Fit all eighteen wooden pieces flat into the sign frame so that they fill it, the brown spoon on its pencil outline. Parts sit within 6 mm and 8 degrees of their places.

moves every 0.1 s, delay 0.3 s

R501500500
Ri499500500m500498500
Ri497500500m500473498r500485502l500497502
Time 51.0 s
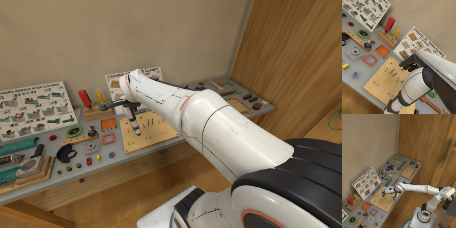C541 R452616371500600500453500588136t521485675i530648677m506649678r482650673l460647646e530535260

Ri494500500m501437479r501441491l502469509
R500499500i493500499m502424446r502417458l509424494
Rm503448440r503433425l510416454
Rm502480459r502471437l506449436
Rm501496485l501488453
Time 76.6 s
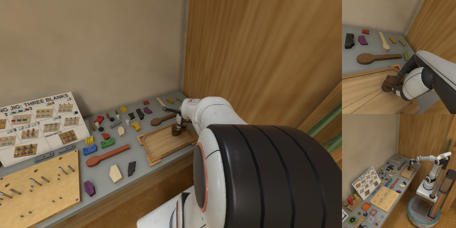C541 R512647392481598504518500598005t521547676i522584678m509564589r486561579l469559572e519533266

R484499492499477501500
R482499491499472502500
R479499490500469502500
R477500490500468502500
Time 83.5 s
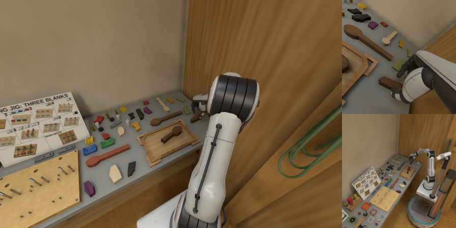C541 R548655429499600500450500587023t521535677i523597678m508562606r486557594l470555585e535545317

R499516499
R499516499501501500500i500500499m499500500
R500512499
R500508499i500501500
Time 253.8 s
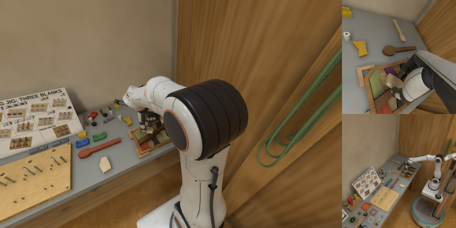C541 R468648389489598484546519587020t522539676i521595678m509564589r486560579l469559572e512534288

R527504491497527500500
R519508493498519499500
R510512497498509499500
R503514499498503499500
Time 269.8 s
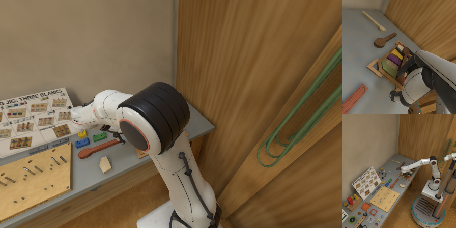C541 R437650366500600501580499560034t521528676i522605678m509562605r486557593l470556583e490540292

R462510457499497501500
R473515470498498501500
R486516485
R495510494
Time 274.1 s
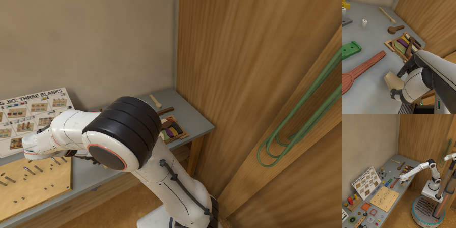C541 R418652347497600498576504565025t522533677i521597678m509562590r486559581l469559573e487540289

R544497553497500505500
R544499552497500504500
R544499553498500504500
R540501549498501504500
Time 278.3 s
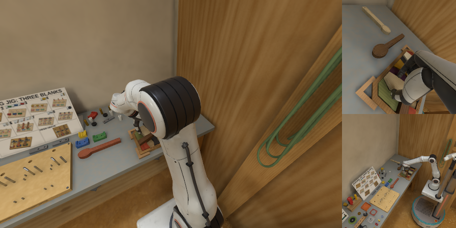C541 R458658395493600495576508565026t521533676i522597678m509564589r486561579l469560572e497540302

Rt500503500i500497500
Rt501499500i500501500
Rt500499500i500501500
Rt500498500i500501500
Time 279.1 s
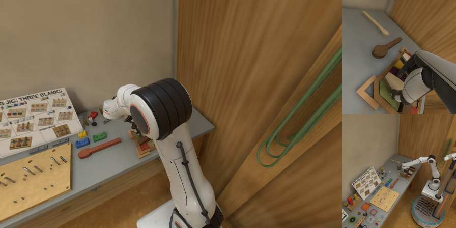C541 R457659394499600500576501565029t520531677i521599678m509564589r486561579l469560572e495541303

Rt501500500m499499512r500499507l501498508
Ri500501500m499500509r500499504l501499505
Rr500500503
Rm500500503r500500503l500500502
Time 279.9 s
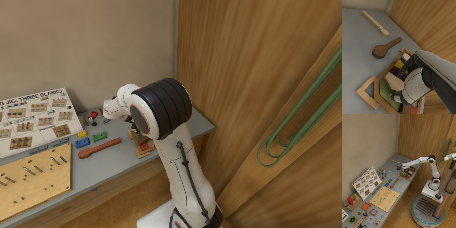C541 R457659394499600500576501565031t521530676i521604678m509561604r486558589l469556581e495541303

R501484499l501499502
R501475499
R500468500t500498500i500502500
R498454500500497500500
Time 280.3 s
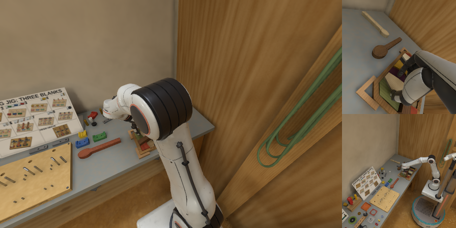C541 R457657394499600500576501565031t521530676i521604678m509561605r486557593l470556584e496540301

R497441501499494499500i500501500
R493434502499490499500m500500501
R489436503498484499500
R484439505497476498500
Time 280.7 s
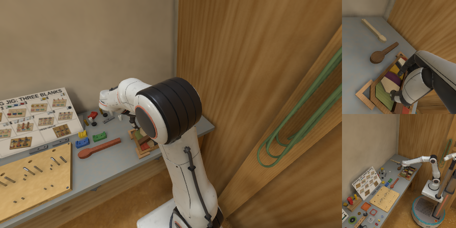C541 R456640394499600500574501568034t521529676i522605678m509562605r486557594l470555585e501537296

R479442508497470497500
R476454508498466497500
R474464508499464497500
R474474508499463497500
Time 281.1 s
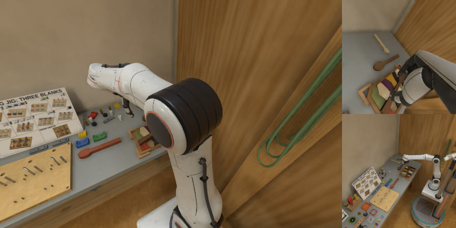C541 R451613396502600497552501586034t521528676i522605678m509561606r486557594l470555585e505535291

R474481508499463498500
R474488508500463498500
R475492508501464498500
R475496507501464498500
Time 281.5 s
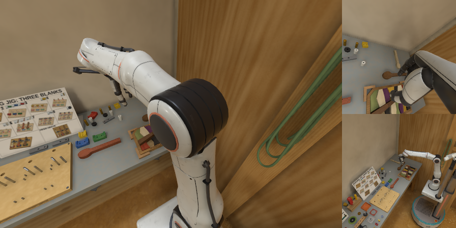C541 R439599400511599497500503600034t521528676i522605678m509561606r486557594l470555585e506535291

R475498507501464499500
R476499507502465499500
R477500507502466500500
R478501506502467500500
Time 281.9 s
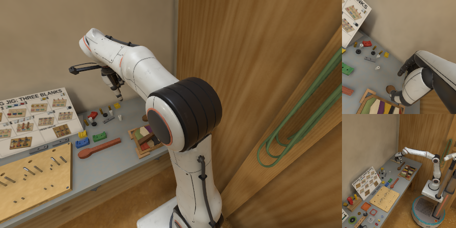C541 R428596403517598505448505585034t521528676i522605678m509561606r486557594l470555585e504537295

R479501506502468500500
R479501506503468500500
R479501506503467501500
R478501506503465501500
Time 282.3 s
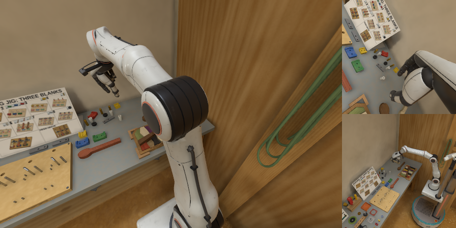C541 R418595407515598516413505549034t521528676i522605678m509561606r486557594l470555585e500540303

R478501507502465501500
R479502507502467501500
R481502507502469501500
R486501505501476501500
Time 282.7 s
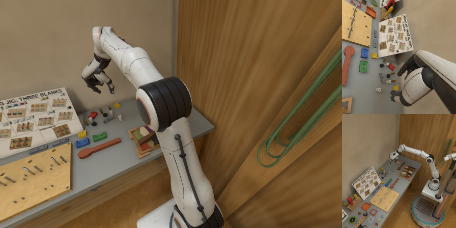C541 R407595410505596527400505500034t521528676i522605678m509561606r486557594l470555585e493547315

R492502503500486501500
R498502501500494501500
R501501500
R501500500499500500500
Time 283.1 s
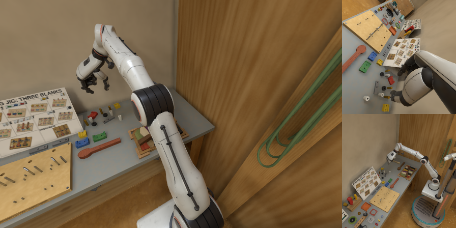C541 R399595413492595530409506460034t521528676i522605678m509561606r486557594l470555585e486559328

hold
hold
R502499499
hold
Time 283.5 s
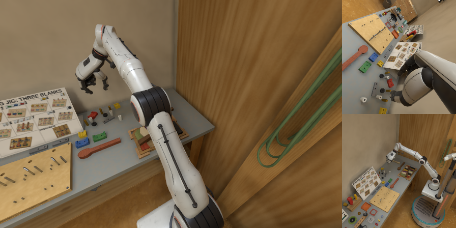C541 R398596414491595530410505457034t521528676i522605678m509561606r486557594l470555585e485561330

B500501500
B501505500
B503511500
B505518500
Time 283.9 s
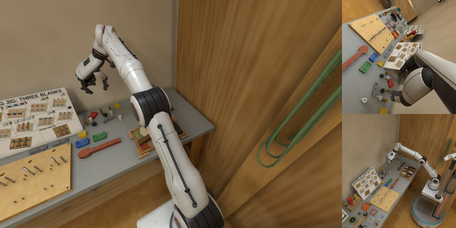C541 R398596413491595530410505457034t521528676i522605678m509561606r486557594l470555585e485561329

B506524500
B507530500
B508535500
B510541501
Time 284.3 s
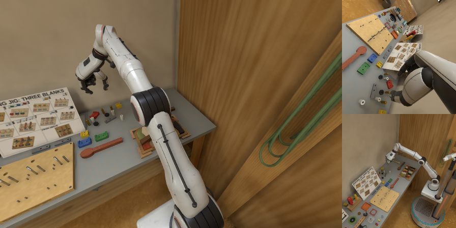C541 R398596414491595530410505457034t521528676i522605678m509561606r486557594l470555585e483561329

B511546501
B513550500
B514554500
B514558501
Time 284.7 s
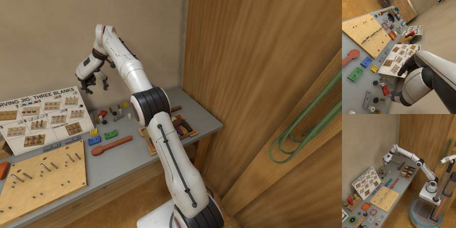C541 R398596414491595530410505457034t521528676i522605678m509561606r486557594l470555585e482561329

B515563501
B516565500
B516567500
B516568501
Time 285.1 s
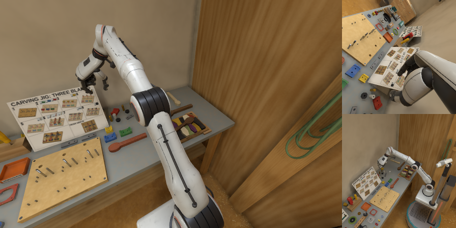C541 R398596414491595530410505457034t521528676i522605678m509561606r486557594l470555585e481561329

B517571501
B518571500
B518570500
B517571501
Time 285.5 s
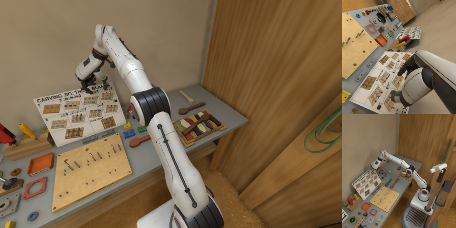C541 R398596413491595530410505457034t521528676i522605678m509561606r486557594l470555585e481561328

B517570501
B517569500
B516566500
B515564501
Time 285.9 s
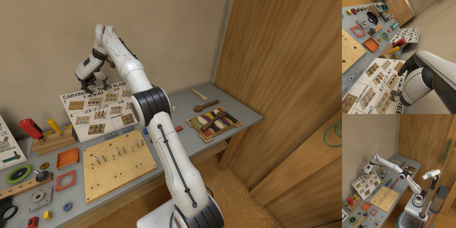C541 R399596413491595530410505457034t521528676i522605678m509561606r486557594l470555585e481561328

B515561501
B514557500
B513553500
B512549501
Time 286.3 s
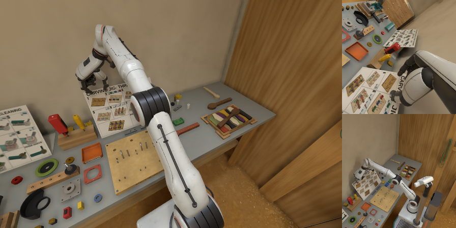C541 R399596414491595530410505457034t521528676i522605678m509561606r486557594l470555585e482561329

B511544501
B509538500
B508533500
B507527500
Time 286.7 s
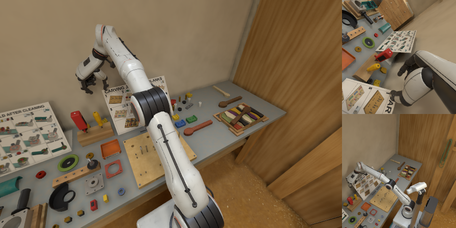C541 R399596414491595530410505457034t521528676i522605678m509561606r486557594l470555585e483561329

B505521500
B504515500
B502509500
hold
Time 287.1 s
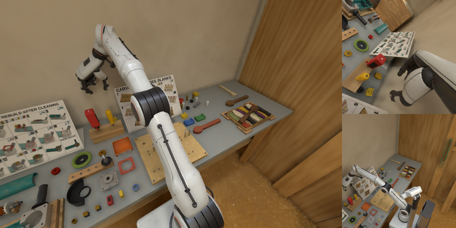C541 R399596414491595530410505457034t521528676i522605678m509561606r486557594l470555585e484561329

hold
hold
hold
R493507498500501500500
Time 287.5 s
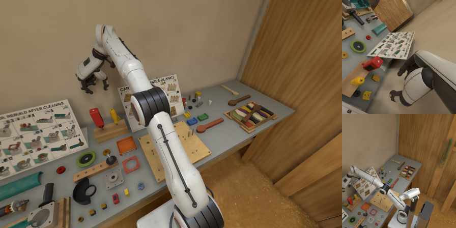C541 R399596414491595530410505457034t521528676i522605678m509561606r486557594l470555585e485561330

R484516497501502499500
R476525496501503499500
R473529496501503499500
R474533497501503500500
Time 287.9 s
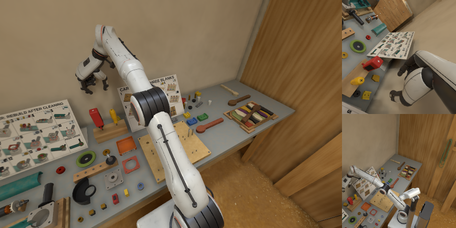C541 R396598413492595530409505458034t521528676i522605678m509561606r486557594l470555585e483561329

R477535497502502500500
R482538498501502500500
R486539499
R491542500501501501500
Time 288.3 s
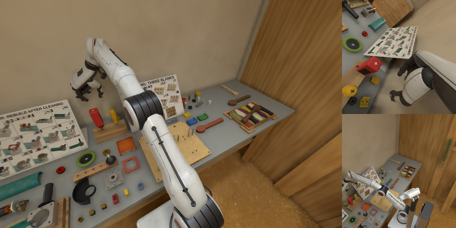C541 R385612412495595531408508462034t521528676i522605678m509561606r486557594l470555585e478564328

R495541500
R498536500
R499531500
R500523500
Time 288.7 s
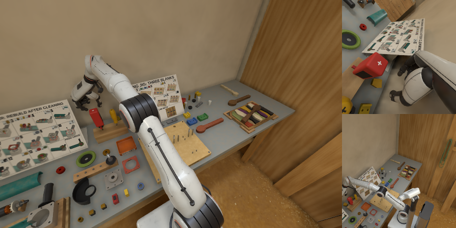C541 R379630412497595531407509464034t521528676i522605678m509561606r486557594l470555585e476566328

R500517500
R501511500
R501508500
hold
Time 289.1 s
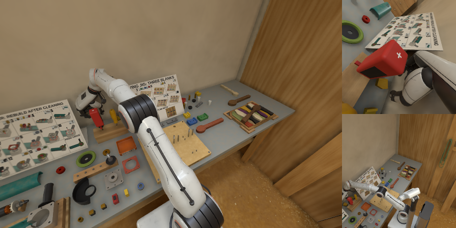C541 R378643413496595532407508464034t521528676i522605678m509561606r486557594l470555585e475567329

hold
hold
hold
hold
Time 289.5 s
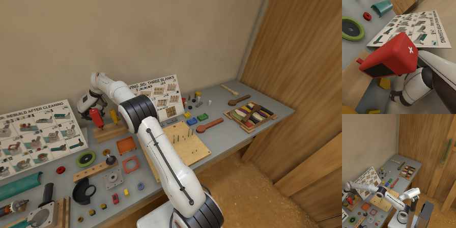C541 R378646413496595532407508464034t521528676i522605678m509561606r486557594l470555585e475568329

R501500499
R501503499
R501504500
R501505500501500501500
R501504500
R501504500
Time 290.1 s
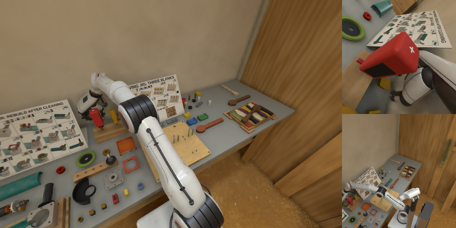C541 R378647413496595532407508464034t521528676i522605678m509561606r486557594l470555585e475568330

R501504500
R501505500
R501504499
R501505499
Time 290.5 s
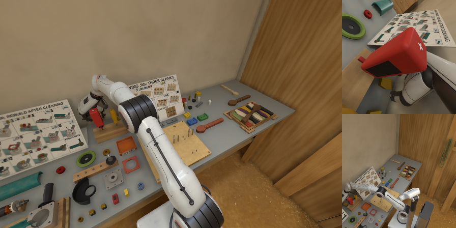C541 R378649413495594533407508464034t521528676i522605678m509561606r486557594l470555585e475568330

R501504500501499501500
R501504500
R501504500
R501505499
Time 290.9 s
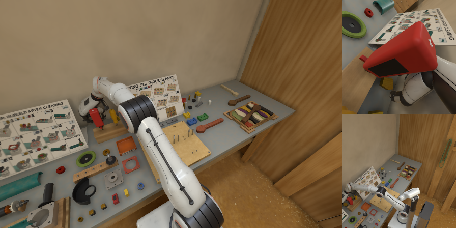C541 R378652413495594533407508464034t521528676i522605678m509561606r486557594l470555585e474568330

R501505499
R501504500
R501504500
R501504500
